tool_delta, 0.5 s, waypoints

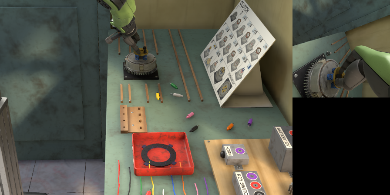R -17 707 1498, 48 85 19, -33 -3 95, 5, tips 15 32 124, 16 62 125, 6 43 74, -10 40 66. Base. Camera 814, 2 53 85, 100 -3 0

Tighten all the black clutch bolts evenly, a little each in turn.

R500500500501501503495t500503499i500497499m500500499r500499500 B500500500
